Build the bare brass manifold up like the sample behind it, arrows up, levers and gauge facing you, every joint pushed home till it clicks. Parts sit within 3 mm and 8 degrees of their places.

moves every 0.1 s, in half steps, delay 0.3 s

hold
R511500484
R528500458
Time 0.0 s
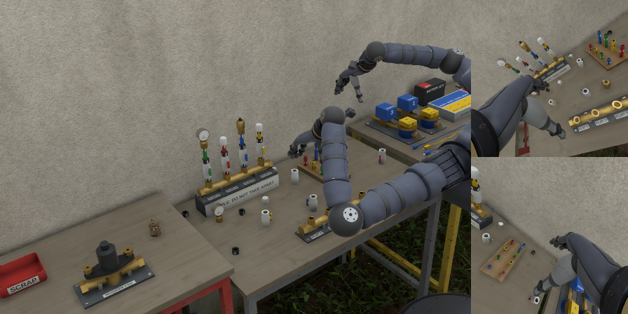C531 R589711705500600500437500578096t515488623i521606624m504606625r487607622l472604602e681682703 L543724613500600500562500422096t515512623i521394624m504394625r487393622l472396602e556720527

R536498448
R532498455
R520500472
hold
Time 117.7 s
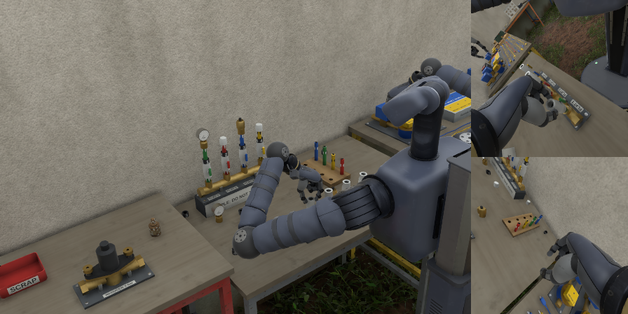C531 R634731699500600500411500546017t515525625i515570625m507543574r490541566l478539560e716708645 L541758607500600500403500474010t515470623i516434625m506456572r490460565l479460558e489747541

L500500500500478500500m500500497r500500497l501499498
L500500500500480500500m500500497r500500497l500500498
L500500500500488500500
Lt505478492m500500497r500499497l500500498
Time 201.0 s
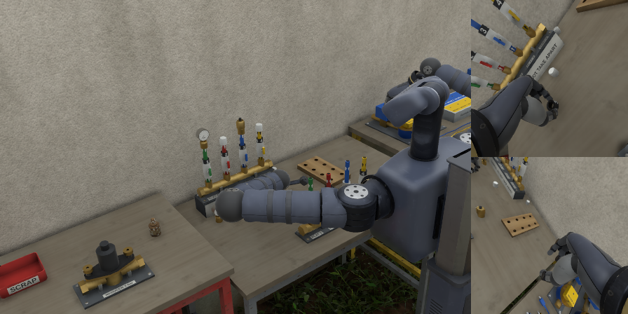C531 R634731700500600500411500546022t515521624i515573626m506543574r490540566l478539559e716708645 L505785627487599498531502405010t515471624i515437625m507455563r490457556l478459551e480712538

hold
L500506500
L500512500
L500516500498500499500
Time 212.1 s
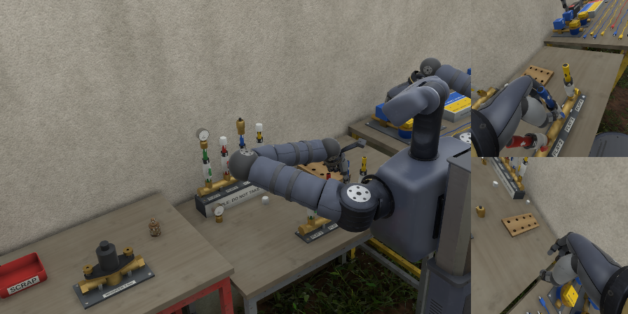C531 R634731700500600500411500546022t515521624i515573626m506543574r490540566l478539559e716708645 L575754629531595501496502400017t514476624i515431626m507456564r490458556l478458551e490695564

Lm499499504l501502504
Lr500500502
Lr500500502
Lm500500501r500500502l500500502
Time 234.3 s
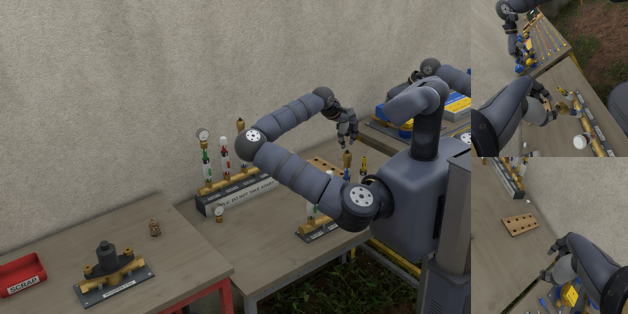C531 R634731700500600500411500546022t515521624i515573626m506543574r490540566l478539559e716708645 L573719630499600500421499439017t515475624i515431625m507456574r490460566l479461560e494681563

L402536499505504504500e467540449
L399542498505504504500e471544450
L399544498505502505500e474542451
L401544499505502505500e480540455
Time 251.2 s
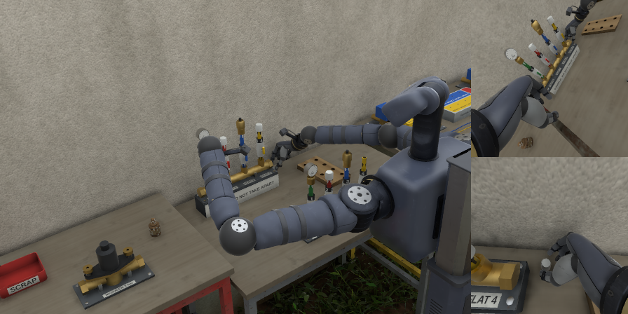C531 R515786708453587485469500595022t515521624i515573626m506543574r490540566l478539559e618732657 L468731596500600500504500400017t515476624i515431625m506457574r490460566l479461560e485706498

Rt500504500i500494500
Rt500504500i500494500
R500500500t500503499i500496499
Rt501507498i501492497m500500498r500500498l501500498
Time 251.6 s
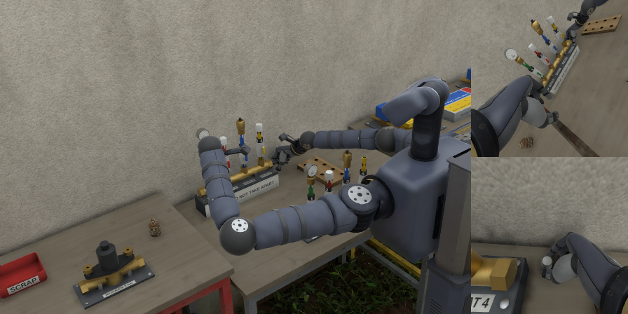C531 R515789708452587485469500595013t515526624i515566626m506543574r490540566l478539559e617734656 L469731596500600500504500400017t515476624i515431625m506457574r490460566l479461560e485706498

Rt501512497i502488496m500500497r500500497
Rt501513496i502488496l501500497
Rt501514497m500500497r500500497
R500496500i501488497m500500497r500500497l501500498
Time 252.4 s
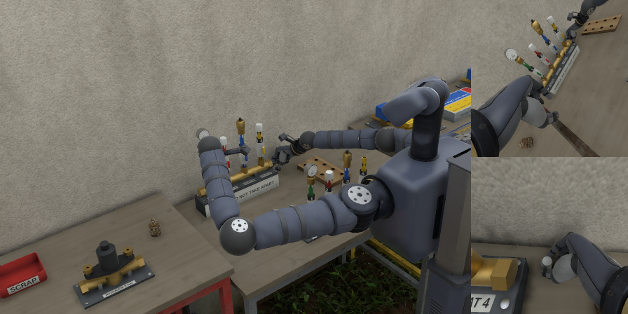C531 R515788708453587485469500595011t515528624i515565626m506544569r490540561l479539555e617733656 L469731596500600500504500400017t515476624i515431625m506457574r490460566l479461560e485706498

R561444455500474500500
R569442447500468500500m500500497r500501498l500501498
R573442442500464500500
R573444440500462500500
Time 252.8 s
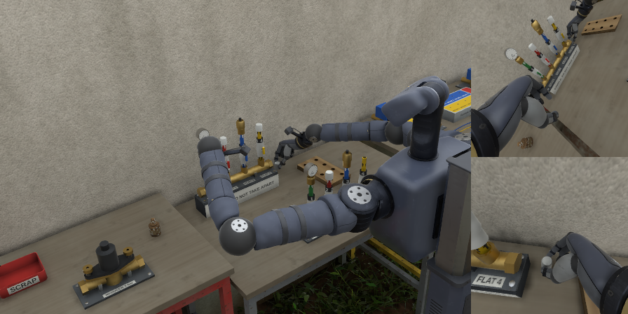C531 R523778701454587479458499591011t515528624i515564626m506544566r490541558l478540553e632728664 L469731596500600500504500400017t515476624i515431625m506457574r490460566l479461560e485706497

R571446441500462500500m500501498r500501499l500501499e585476514
R570446443499462502500e581476508
R570448443498460501500e572480504
R568450442498460499500r499501499
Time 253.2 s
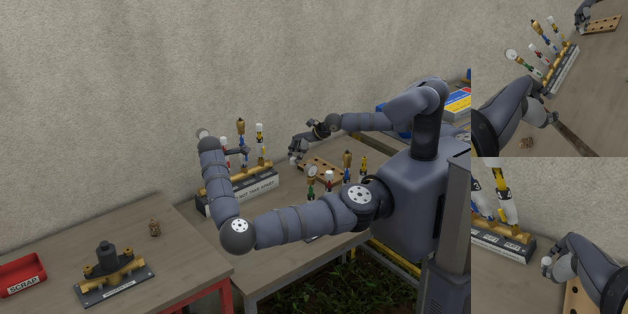C531 R538766688461587469436499577011t515528624i515564625m507544564r490541557l478541552e652724669 L469731596500600500504500400017t515476624i515431625m506457574r490460566l479461560e485706497

R568450444500460500500
R568450442500460500500
R571450441500460500500
R571450441499460502500
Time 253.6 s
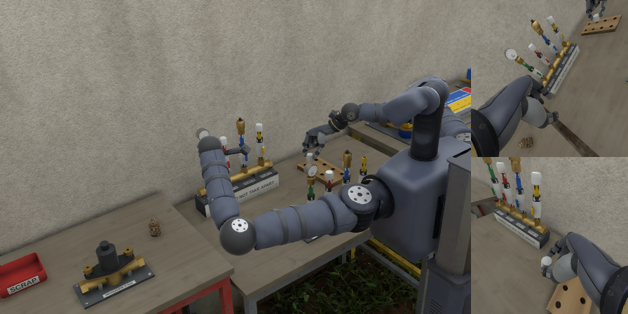C531 R552757677470587460419499559011t515528624i515564625m507545562r490542556l478542551e664721669 L469731596500600500504500400017t515476624i515431625m506457574r490460566l479461560e485706497

R571450439498462501500
R574450438498462499500e549482489
R574450438500464500500
R571450439500468500500
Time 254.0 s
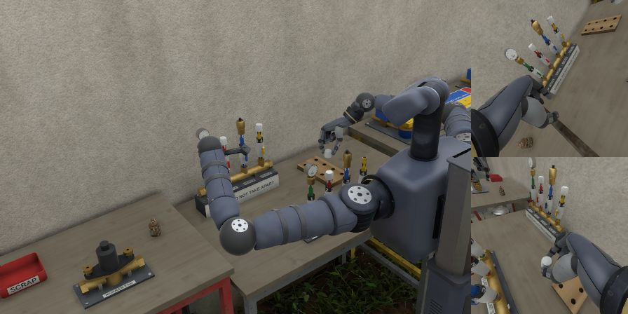C531 R569745663483587453405498531011t515528624i515564625m507545562r489542556l478542551e678719667 L469731596500600500504500400017t515476624i515431625m506457574r490460566l479461560e485706497

R561458447498474499500
R549468460498480501500
R527482479498488501500
hold
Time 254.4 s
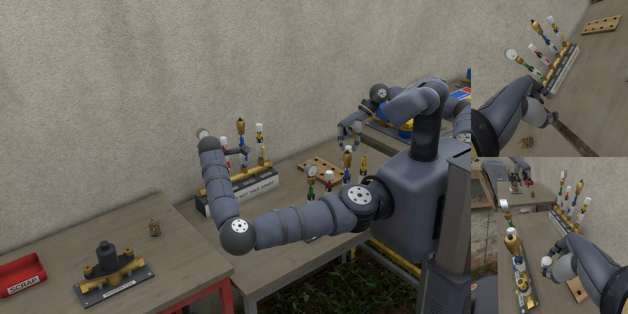C531 R584735650494587451400498509011t515528624i515564625m507545562r489542556l478542551e687715664 L469731595500600500504500400017t515476624i515431625m506457574r490460566l479461560e485706498

R500498500
hold
hold
hold
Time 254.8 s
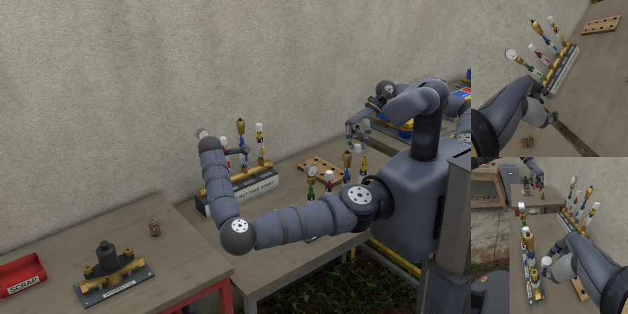C531 R588733647496586450400497504011t515528624i515564625m507545562r489542556l478542551e689715663 L469731596500600500504500400017t515476624i515431625m506457574r490460566l479461560e485706498

R509502492
R515504483499500498500
R519506478
R519504478498500499500
R516504482
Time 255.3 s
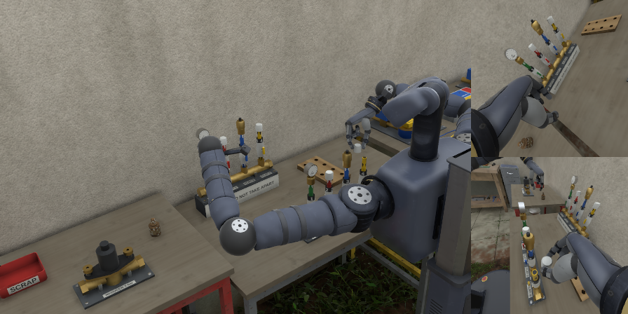C531 R589733646496586450400497504011t515528624i515564625m507545562r489542556l478542551e691715663 L469731596500600500504500400017t515476624i515431625m506457574r490460566l479461560e485706498

R513504485
R507510491
R502516499
R500520500
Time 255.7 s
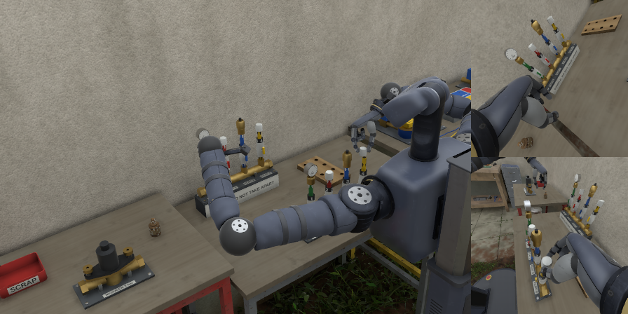C531 R592734642496586449400498504011t515528624i515564625m507545562r489542556l478542551e695715661 L469731596500600500504500400017t515476624i515431625m506457574r490460566l479461560e485706498

R500518500
R500510500
hold
hold
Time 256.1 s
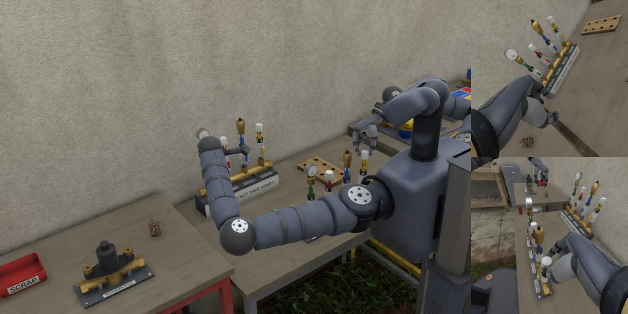C531 R593738641497586449400498504011t515528624i515564625m507545562r489542556l478542551e695717660 L469731596500600500504500400017t515476624i515431625m506457574r490460566l479461560e485706498

R499508498t501509497i502490497
R499514498t500503499i500497499
Rt500499500i500501500
R500498500t500498500i500502500
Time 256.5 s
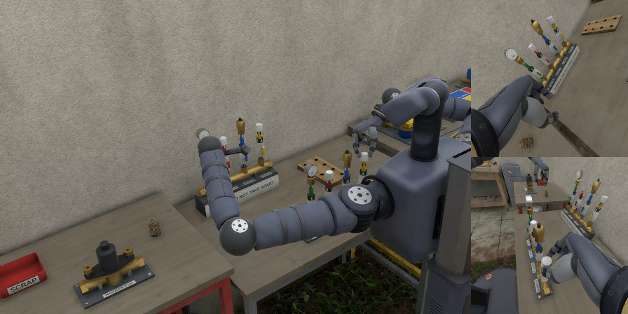C531 R593739641496586449400498504012t515528624i515564625m507545562r489542556l478542551e695717660 L469731596500600500504500400017t515476624i515431625m506457574r490460566l479461560e485706498

R500474500t500497500i500503500e495486503
R500454500t500496500i500504500e495478505
R499456498511500499500t500495500i500506500m500499505r500500503l501498502
R499470496521500498500t500497500m500499506r500499504l501497503
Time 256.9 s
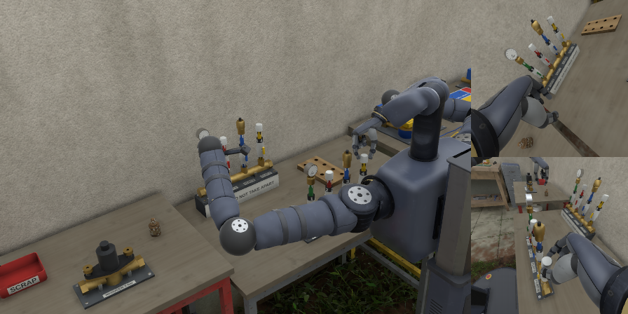C531 R593738641497586449400498504015t515525624i515567625m507545562r489542556l478542551e695717660 L469731596500600500504500400017t515476624i515431625m506457574r490460566l479461560e485706498

R500484494528500497500m500501507r501498507l500499504
R502494494532500499500m500500506r500499504l500499503
R502498494534498499500m500500505r500500504
R500498494534500499500m500499504r500500502l501500502
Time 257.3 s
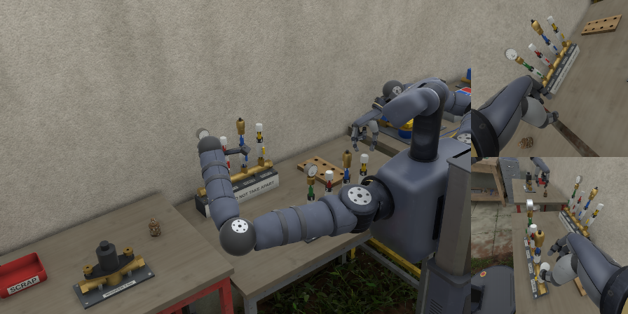C531 R592731641498592460400499504022t515521624i515572625m507544568r490541560l478539554e694712661 L469731596500600500504500400017t515476624i515431625m506457574r490460566l479461560e485706498

R500498494534500497500r500500502l501500502
R500502494532500497500r500500502
R499512496528500497500l500500502
R501520496521500500500
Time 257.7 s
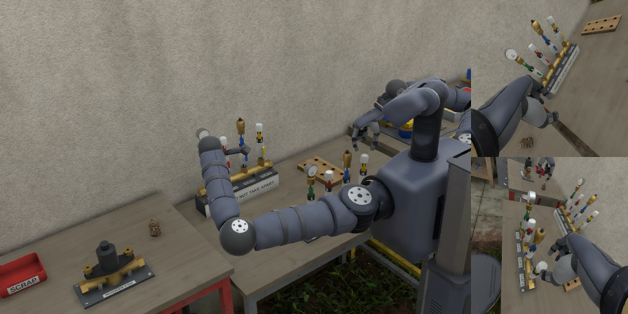C531 R593731640499599485400499503022t514521624i515573625m507543574r490541564l479539557e692708662 L469731596500600500504500400017t515476624i515431625m506457574r490460566l479461560e485706498

R501516498r500499501l500500502
hold
R500500500500500500500
Rt501504500i500496500
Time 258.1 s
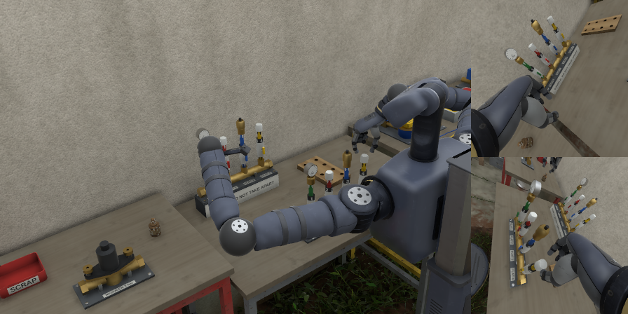C531 R592734640500600500400500503022t514521624i515573625m507543574r490541566l478539559e691707663 L469731596500600500504500400017t515476624i515431625m506457574r490460566l479461560e485706498

Rt500512500i500488500
Ri500488500
Rt500508500i500494500
Rt501504499i501494498r500500499l500500499
Rt500501500i500497500r500501500l501500500
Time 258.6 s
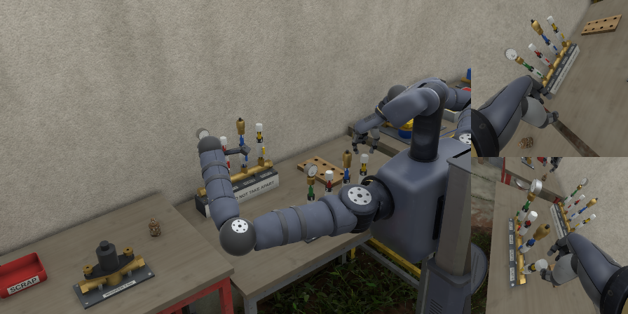C531 R592734640500600500400500503016t515525624i515569626m507543574r490540566l478539560e691707663 L469731596500600500504500400017t515476624i515431625m506457574r490460566l479461560e485706498

Rt501502499i501495499r500500499
Rt501508497i502490497m500500498r500500498l501500498
Rt500501500i500500501m500500501r500500501l500500501
Rt500502500i500498500m499500500r500500501l500501500
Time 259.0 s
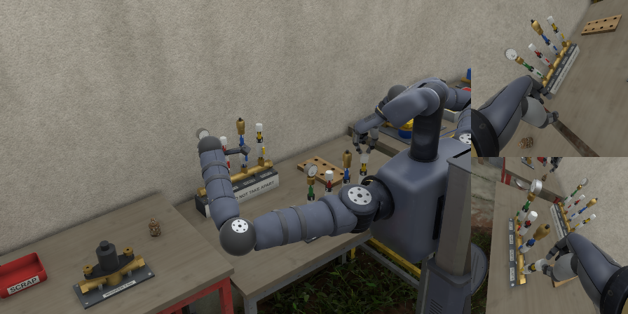C531 R592734640500600500400500503003t515533624i516559625m507543574r490540566l479539559e691707663 L469731596500600500504500400017t515476624i515431625m506457574r490460566l479461560e485706498

Rt500506499i501494498m500500498r500501498l500501499
Rt499498501i499503500m500500501r500500501l500500501
R502502501m500500501r500500501l500499501
R502508501
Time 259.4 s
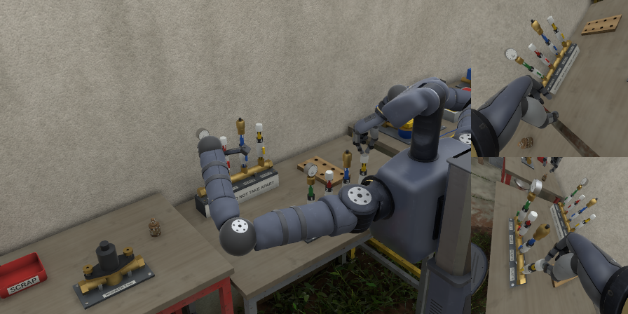C531 R592734640500600500400500503000t516537623i516555625m506543574r490540566l479539559e691707663 L469731596500600500504500400017t515476624i515431625m506457574r490460566l479461560e485706498

R500516500t500498501
R500520500
R500520500
R501524498
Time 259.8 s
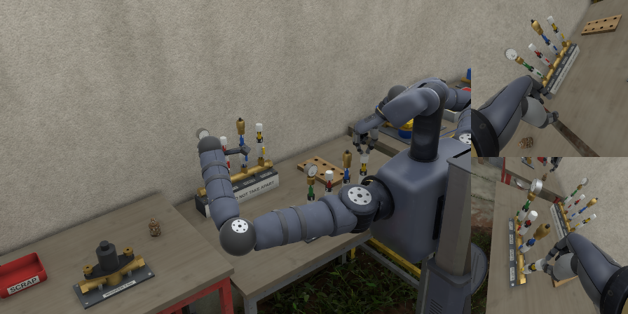C531 R593736640500600500400500503001t515535624i516558625m506544574r490540566l479539560e691708663 L469731596500600500504500400017t515476624i515431625m506457574r490460566l479461560e485706498

R502530501
R501530502
R501526502t501498501
R501508502t501498501i500499500
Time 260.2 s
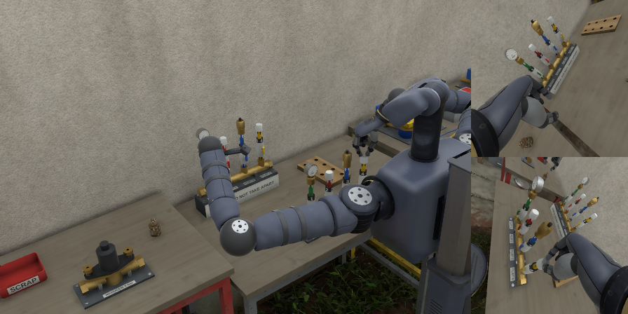C531 R592737640499600501400499503000t514536624i516559625m506544574r490540566l479539560e692709662 L469731595500600501504501400017t515476624i515431625m506457574r490460566l479461560e485706498

R501490502t501501500i500496499r500500499l500500499
R499478502t501500500i500498499
R501472498t500497500i500502500
R501480496t500494501i499505501l501500500
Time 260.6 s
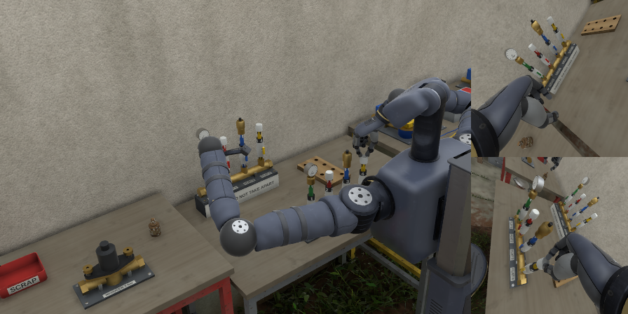C531 R593737640500600500400500503000t515536624i516559625m506544574r490540566l479539560e691708663 L469731595500600500504500400017t515476624i515431625m506457574r490460566l479461560e485706498

Ri499505501
R499498502t500497500
hold
R502498501t500497500i500503500
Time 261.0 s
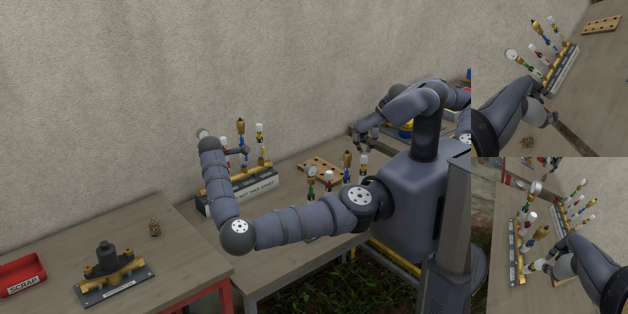C531 R593733640500600500400500503004t515533624i516560625m506544574r490540566l479539559e690707663 L469731595500600500504500400017t515476624i515431625m506457574r490460566l479461560e485706498

R506486500t500489500i500512500e505490497
R517474499t500484500i500516500e515482492
R546466499t500487500
R575464498
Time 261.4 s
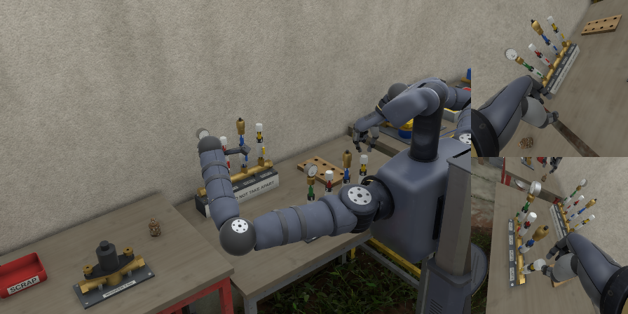C531 R593732640500600500400500503008t515530624i515563625m506544574r490540566l479539559e691706663 L469731596500600500504500400017t515476624i515431625m506457574r490460566l479461560e485706498

R592468499
R594476500
R580486498
R561492499
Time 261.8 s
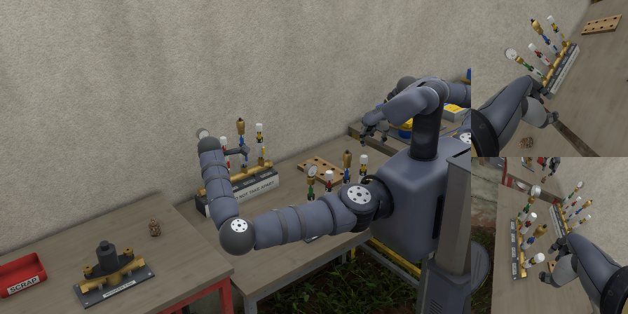C531 R604725640499600500400499503030t515516624i515578625m506544574r490540566l479539559e704705655 L469731596500600500504500400017t515476624i515431625m506457574r490460566l479461560e485706497

R534496499
hold
hold
hold
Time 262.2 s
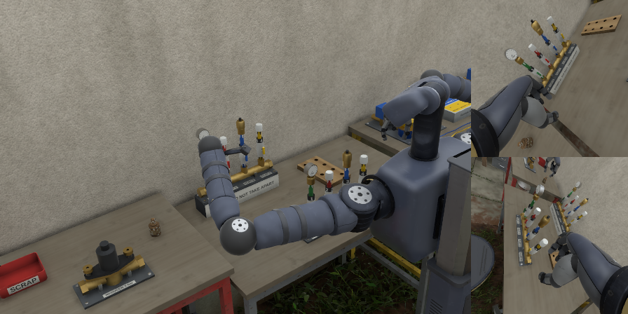C531 R620722640499600500400499503031t515515624i515578625m506544574r490540566l479539559e717706644 L469731596500600500504500400017t515476624i515431625m506457574r490460566l479461560e485706498

hold
hold
hold
hold
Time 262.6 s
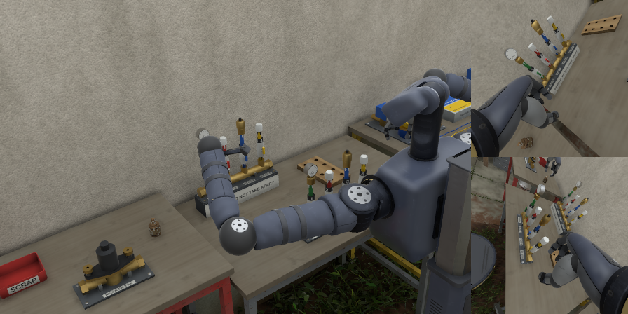C531 R620722640500600500400500503031t515515624i515578625m506544574r490540566l479539559e716706645 L469731596500600500504500400017t515476624i515431625m506457574r490460566l479461560e485706497

hold
hold
hold
hold
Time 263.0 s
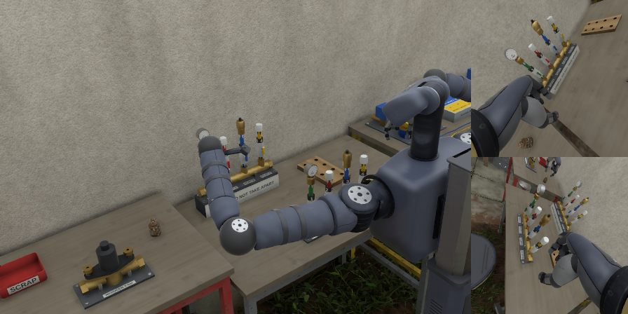C531 R620722640500600500400500503031t515515624i515578625m506544574r490540566l479539559e716706645 L469731596500600500504500400017t515476624i515431625m506457574r490460566l479461560e485706497

hold
hold
hold
hold
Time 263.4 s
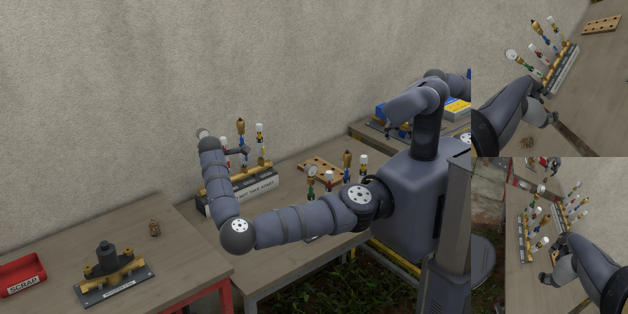C531 R620722640500600500400500503031t515515624i515578625m506544574r490540566l479539559e716706645 L469731596500600500504500400017t515476624i515431625m506457574r490460566l479461560e485706497

done
